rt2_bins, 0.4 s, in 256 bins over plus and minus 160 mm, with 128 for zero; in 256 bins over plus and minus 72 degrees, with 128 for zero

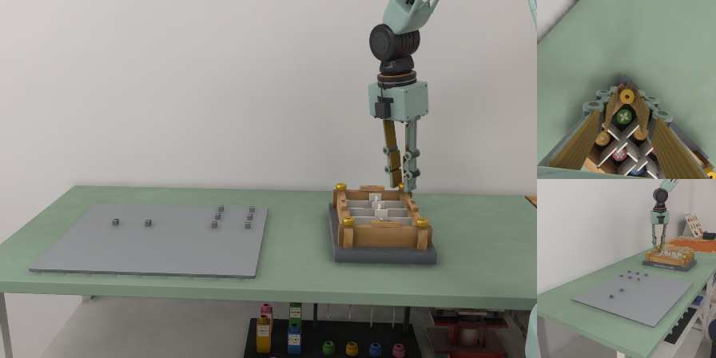R 568 -329 107, -7 -13 -99, -96 27 3, 34. Base. Camera -93 950 530, 62 -73 -29, -76 -65 0

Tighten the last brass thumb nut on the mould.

0 127 126 128 139 122 139 206 128 128 128
